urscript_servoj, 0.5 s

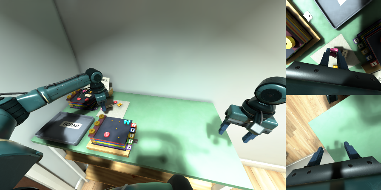R joints 100 55 -102 110 94 -84 64, 434 -240 938, 1 0 -100, 16 99 0, 68. L joints 62 59 -63 88 76 -92 -20, 486 377 863, -1 0 -100, 70 71 -1, 23. Torso joints 369. Base. Camera 112 25 1310, 76 22 -61, 28 -96 0
servoj([1.7502, 0.9561, -1.7861, 1.9208, 1.6380, -1.4701, 1.1147]) # right
rq_move(98) # right
servoj([1.0737, 1.0319, -1.0997, 1.5294, 1.3270, -1.6050, -0.3442]) # left
rq_move(202) # left
set_torso([0.369])
set_base([0.000, 0.000, 0.0000])

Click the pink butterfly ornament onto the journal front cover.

servoj([1.7512, 0.9561, -1.7856, 1.9212, 1.6388, -1.4711, 1.1150]) # right
servoj([1.1710, 1.0636, -1.0984, 1.8255, 1.4265, -1.7362, -0.5029]) # left
rq_move(231) # left
set_base([0.000, 0.000, -0.0002])
